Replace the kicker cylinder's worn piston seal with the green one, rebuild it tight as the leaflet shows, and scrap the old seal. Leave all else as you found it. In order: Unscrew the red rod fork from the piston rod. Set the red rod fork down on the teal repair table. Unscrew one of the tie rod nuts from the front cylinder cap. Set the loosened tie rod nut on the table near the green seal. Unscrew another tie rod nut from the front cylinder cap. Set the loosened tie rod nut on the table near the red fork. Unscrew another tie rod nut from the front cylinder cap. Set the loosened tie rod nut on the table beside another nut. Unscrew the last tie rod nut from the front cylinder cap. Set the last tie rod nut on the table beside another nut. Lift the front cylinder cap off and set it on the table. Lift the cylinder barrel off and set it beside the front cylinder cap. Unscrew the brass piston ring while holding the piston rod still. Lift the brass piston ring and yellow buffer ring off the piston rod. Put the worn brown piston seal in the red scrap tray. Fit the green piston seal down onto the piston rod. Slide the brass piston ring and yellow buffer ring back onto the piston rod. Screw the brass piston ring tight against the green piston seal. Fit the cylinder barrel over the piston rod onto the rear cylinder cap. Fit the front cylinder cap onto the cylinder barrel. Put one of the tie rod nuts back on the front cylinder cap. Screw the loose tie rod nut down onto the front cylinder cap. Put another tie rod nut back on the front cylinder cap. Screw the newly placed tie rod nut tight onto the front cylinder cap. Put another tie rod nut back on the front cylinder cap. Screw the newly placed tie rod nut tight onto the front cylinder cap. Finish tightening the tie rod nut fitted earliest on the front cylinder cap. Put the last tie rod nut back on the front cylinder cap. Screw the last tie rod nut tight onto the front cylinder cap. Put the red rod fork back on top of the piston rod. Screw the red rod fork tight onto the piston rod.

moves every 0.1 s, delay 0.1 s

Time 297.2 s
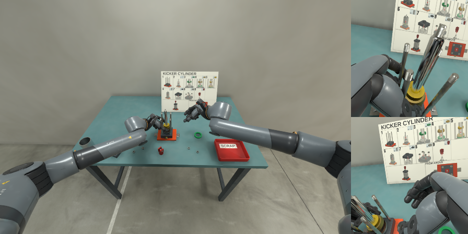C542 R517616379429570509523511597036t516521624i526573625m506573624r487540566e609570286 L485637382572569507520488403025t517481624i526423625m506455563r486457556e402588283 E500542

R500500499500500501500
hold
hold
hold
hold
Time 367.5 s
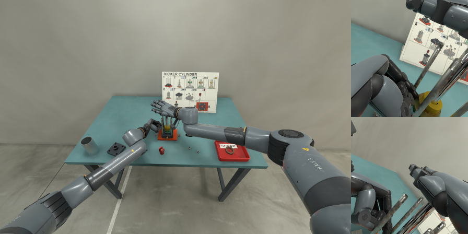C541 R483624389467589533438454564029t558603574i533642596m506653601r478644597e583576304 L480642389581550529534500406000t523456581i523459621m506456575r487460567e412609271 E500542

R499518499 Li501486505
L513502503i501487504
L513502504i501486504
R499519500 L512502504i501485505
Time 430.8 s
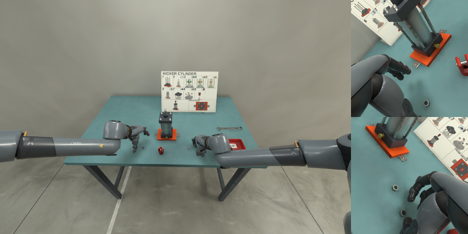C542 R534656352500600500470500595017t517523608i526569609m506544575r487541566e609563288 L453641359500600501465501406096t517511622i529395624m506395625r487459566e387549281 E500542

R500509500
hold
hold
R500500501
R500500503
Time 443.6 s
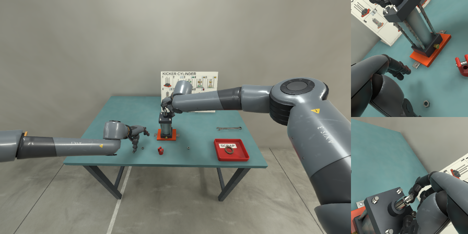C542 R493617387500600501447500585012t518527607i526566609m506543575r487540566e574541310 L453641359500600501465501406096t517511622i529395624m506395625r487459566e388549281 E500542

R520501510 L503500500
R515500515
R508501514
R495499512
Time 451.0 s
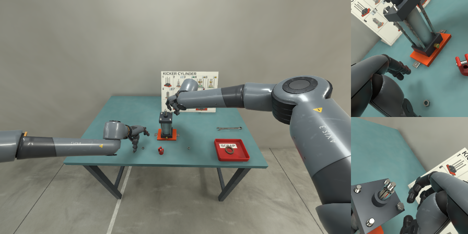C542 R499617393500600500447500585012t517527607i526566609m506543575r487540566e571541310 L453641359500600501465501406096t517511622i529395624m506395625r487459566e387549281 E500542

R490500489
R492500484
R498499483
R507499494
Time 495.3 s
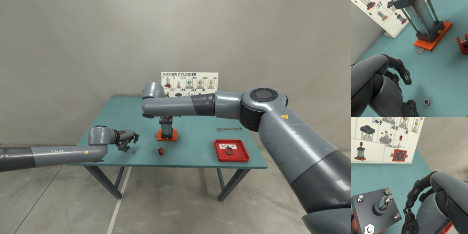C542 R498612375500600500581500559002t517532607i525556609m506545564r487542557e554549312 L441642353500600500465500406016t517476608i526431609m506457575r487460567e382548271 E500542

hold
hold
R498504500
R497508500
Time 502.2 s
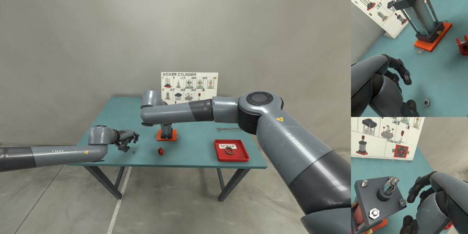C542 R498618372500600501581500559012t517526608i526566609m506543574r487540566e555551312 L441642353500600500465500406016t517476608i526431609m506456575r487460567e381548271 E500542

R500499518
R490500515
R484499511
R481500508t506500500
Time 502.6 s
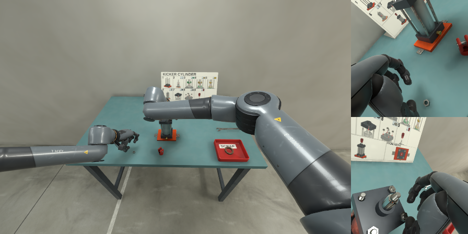C541 R497618378500600500581500559012t511526608i526566609m506543574r487540566e549552313 L440642353500600500465500406016t517476608i526431609m506456575r487460567e381548272 E500542

R483502500t508501499 L498502502
R488503486t503501500
R502500480t500501500
R514499482t499500500e521495502
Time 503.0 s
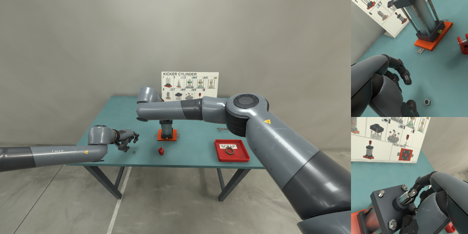C542 R492618375500600500581500559012t519526608i526566609m506543574r487540566e549552311 L441642352500600500465500406016t517476608i526431609m506456575r487460567e382548270 E500542

R518500487e520495502
R515500492e518495500
R510500501 L500500500
R504500506
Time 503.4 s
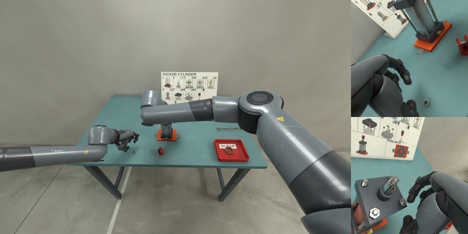C541 R498618371500600501581500559012t518526608i526566609m506543574r487540566e555550313 L441642353500600500465500406016t517476608i526431609m506456575r487460567e381548271 E500542

R501500505
hold
R501499500
L500499499
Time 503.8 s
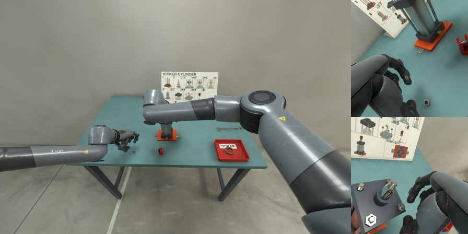C542 R498618373500600500581500559012t518526608i526566609m506543574r487540566e555550312 L441642353500600500465500406016t517476608i526431609m506456575r487460567e382548271 E500542

hold
hold
R494500505
R488501509
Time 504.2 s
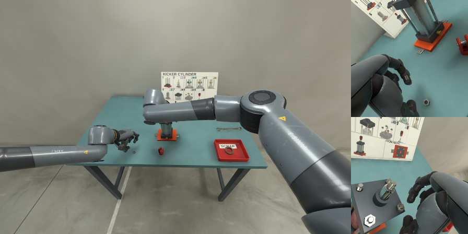C542 R498618373500600500581500559012t518526608i526566609m506543574r487540566e554551312 L441642353500600500465500406016t517476608i526431609m506456575r487460567e381548271 E500542

R483500506
R483500500
R495499492
R508500487
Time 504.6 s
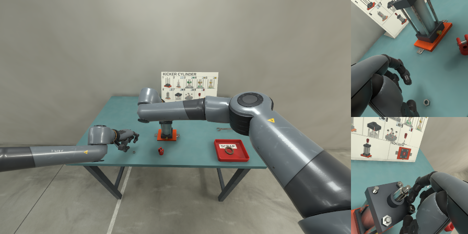C542 R492618375500600500581500559012t518526608i526567609m506543574r487540566e549552312 L441642353500600500465500406016t517476608i526431609m506456575r487460567e382548271 E500542

R516501487
R516500492i500496499
R514498504
R510499515i500499500
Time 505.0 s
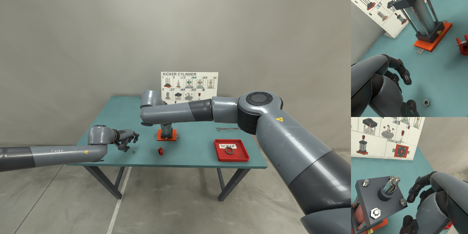C541 R497618372500600501581500559012t518526607i526566609m506543574r487540566e555551313 L440642353500600500465500406016t517476608i526431609m506456575r487460567e381548271 E500542

R500500519i500501500
R491500517i500501500
R485499512e478501498
R483500509e480499497
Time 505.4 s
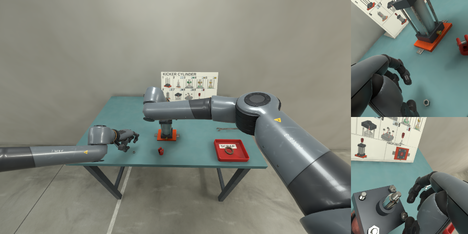C541 R497618378500600500580500559013t511525608i526566609m506543574r487540566e549552313 L440641353500600500465500406016t517476608i526431609m506456575r487460567e381548272 E500542

R485502499t506502499
R489503486t502501500
R501500481t500501500
R511499482t499500500 L502498498
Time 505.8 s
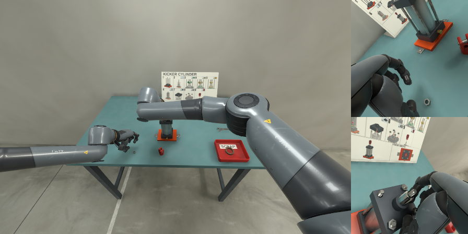C542 R492618375500600500581500559012t518527608i526566609m506543574r487540566e549552311 L441642352500600500465500406016t517476608i526431609m506456575r487460567e382548270 E500542

R516500486
R515500492i500497499
R513499506
R510499516
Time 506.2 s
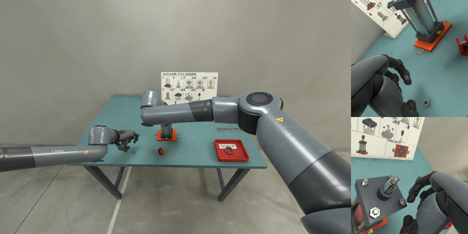C542 R498618371500600501581499559012t517527608i526566609m506543574r487540566e555551312 L441642353500600500465500406016t517476608i526431609m506456575r487460567e381548271 E500542

R501499519
R490500516
R484500511
R482500508t506501500
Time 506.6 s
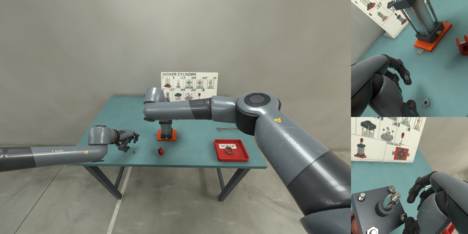C541 R497618378500600500581500559013t511525608i526566609m506543574r487540566e549553313 L440642353500600500465500406016t517476608i526431609m506456575r487460567e381548272 E500542

R485501500t507502499e487499499
R489502487t502501499e498497500
R501500480e510496502
R511499481t499500500
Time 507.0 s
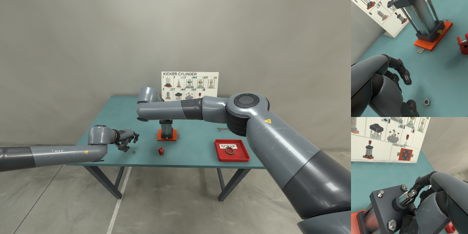C542 R492618375500600500581499559012t519527607i526566609m506543574r487540566e549551311 L441642352500600500465500406016t517476608i526431609m506456575r487460567e382547270 E500542

R516500486
R515500493
R513499506
R510499516
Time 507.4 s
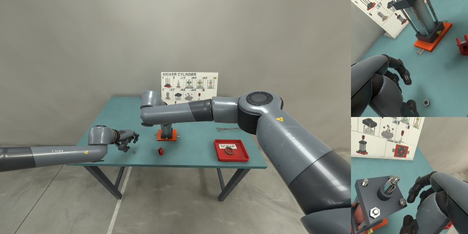C542 R498618372500600501581500559012t518527607i526566609m506543574r487540566e555551312 L441642353500600500465500406016t517476608i526431609m506456575r487460567e381548271 E500542

R501500519
R490500516
R484499511
R482500508
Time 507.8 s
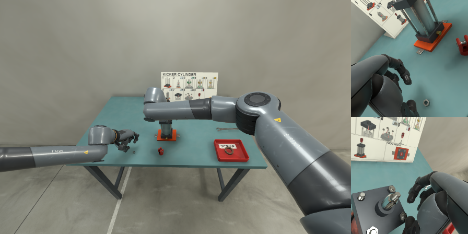C541 R497618378500600500581500559012t511527607i526566609m506543574r487540566e549552313 L440642353500600500465500406016t517476608i526431609m506456575r487460567e381548272 E500542

R481501500t508500500 L498502502
R486503488t504501500 L498502502
R500500482t501500500e510496501
R513499481t499500500e520493502 L502498498
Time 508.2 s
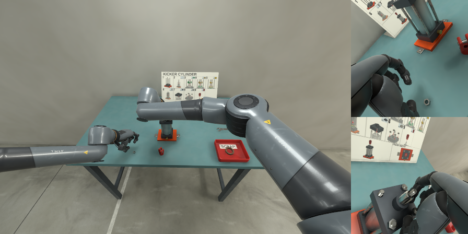C542 R492619375500600500581500559012t519526608i526566609m506543574r487540566e549552311 L441642352500600500465500406016t517476608i526431609m506456575r487460567e382548270 E500542

R518499486
R516501490t499500500 L502499500
R510500500 L501500500
R504500506 L499500500
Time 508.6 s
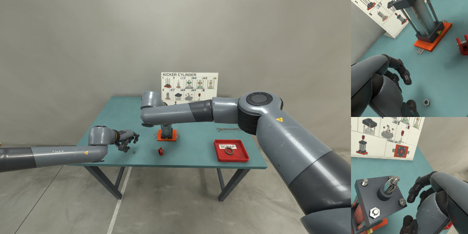C541 R497619371500600501581499559012t517526608i526566609m506543574r487540566e555551313 L441642353500600500465500406016t517476608i526431609m506456575r487460567e381548272 E500542

R501500505
R500500502
hold
hold
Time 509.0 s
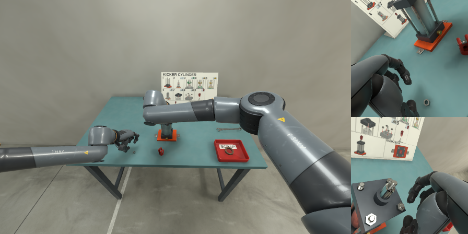C542 R498619373500600500581500559012t517526608i526566609m506543574r487540566e555551312 L441643353500600500465500406016t517476608i526431609m506456575r487460567e382548271 E500542

hold
hold
R503500505
R505500509
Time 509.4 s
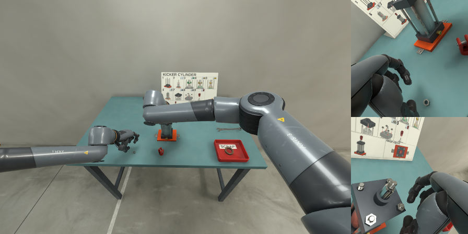C542 R499619373500600500581500559012t517526608i526566609m506543574r487540566e555552312 L441642353500600500465500406016t517476608i526431609m506456575r487460567e382548271 E500542

R502501510
R496501508
R493500508
R492499510
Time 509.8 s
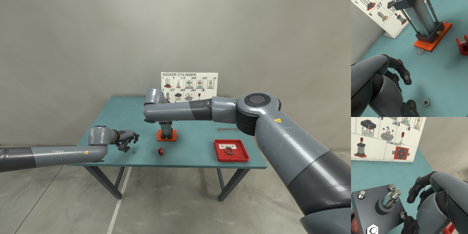C541 R498619377500600500581500559013t513525608i526566609m506543574r487540566e552552313 L441642353500600500465500406016t517476608i526431609m506456575r487460567e381548271 E500542

R493500512t504501500
R495500513t506503499
R493501505t505504499
R490501495t504504498
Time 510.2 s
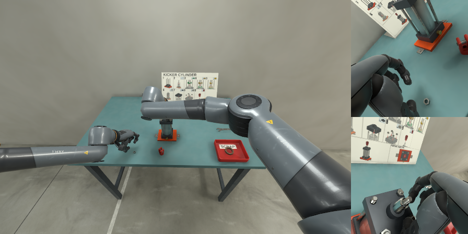C542 R495619380500600500581500559012t518526608i526566609m506543574r487540566e548553312 L441643353500600500465500406016t517476608i526431609m506456575r487460567e382548271 E500542

R489500487t500501499
R494499485t499500500
R500499488t498499500
R505500491
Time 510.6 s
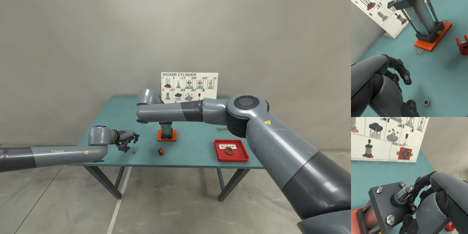C541 R492619375500600501581499559012t518527607i526567609m506543574r487540566e548553312 L441642353500600500465500406016t517476608i526431609m506456575r487460567e382548271 E500542

R508501492e511494501
R507501489e511496501
R505500488e509499501
R503499490e507499501
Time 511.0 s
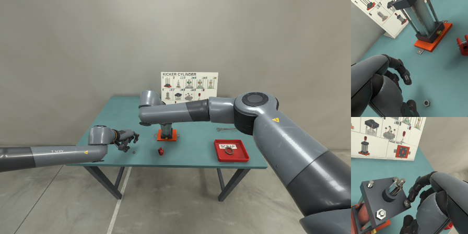C542 R495618371500600501581500559012t517527607i526567609m506543574r487540566e552551312 L441642353500600500465500406016t517476608i526431609m506456575r487460567e381548271 E500542

R508499500i500498500
R514501509i500499500
R513500514i500501500
R507500514i500501500
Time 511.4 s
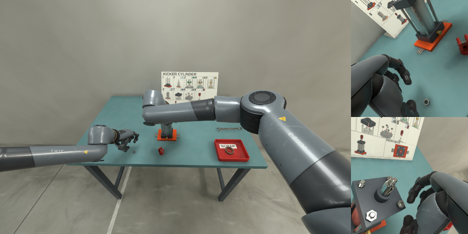C542 R499618373500600500581500559011t517527607i526565609m506543574r487540566e556551312 L441642353500600500465500406016t517476608i526431609m506456575r487460567e381548271 E500542

R500500510
R494500508
R492499508t500500501
R493499510
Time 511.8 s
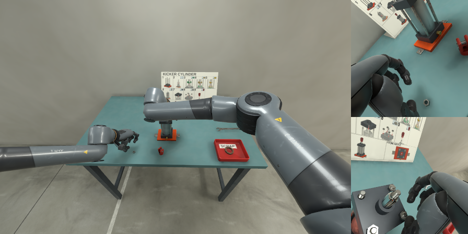C541 R498618377500600500581500559012t513526607i526566609m506543574r487540566e552552313 L441641353500600500465500406016t517476608i526431609m506456575r487460567e381548271 E500542

R493500512t505500501
R493501513t508501500
R488502507
R486503498t509503498
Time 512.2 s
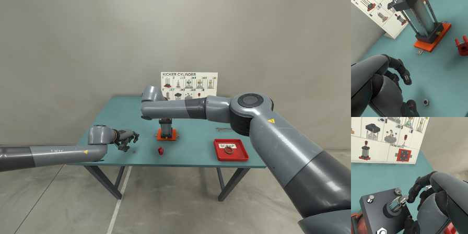C541 R495618380500600500580500559014t517525609i526566609m506543574r487540566e548553312 L441641353500600500465500406016t517476608i526431609m506456575r487460567e382548271 E500542

R489502489t503502498
R496499485t500500499
R502499487t497500500e507495501
R505499491
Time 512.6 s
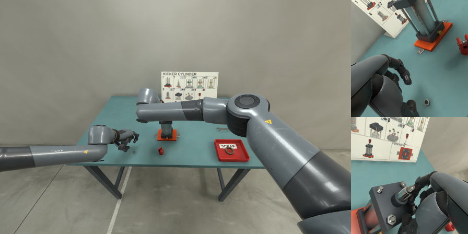C541 R492618375500600501581499559012t519527607i526567609m506543574r487540566e548552312 L441642353500600500465500406016t517476608i526431609m506456575r487460567e381548271 E500542

R507501492
R508501489
R506499487i500497499
R504499489
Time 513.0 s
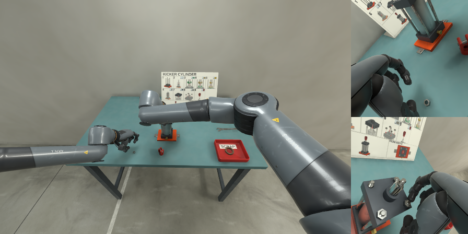C542 R495619371500600501581500559012t518527607i526567609m506543574r487540566e552552312 L441642353500600500465500406016t517476608i526431609m506456575r487460567e381548271 E500542

R507500499
R512501509
R510501509
R505500503i500501500
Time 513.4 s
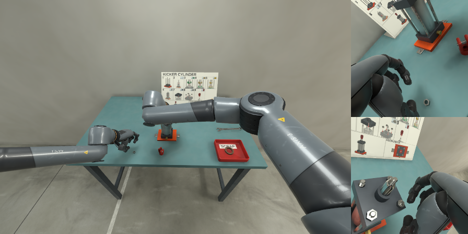C542 R499619372500600500581500559011t518527607i526565608m506543574r487540566e556551312 L441642353500600500465500406016t517476608i526431609m506456575r487460567e382548271 E500542

hold
hold
hold
hold
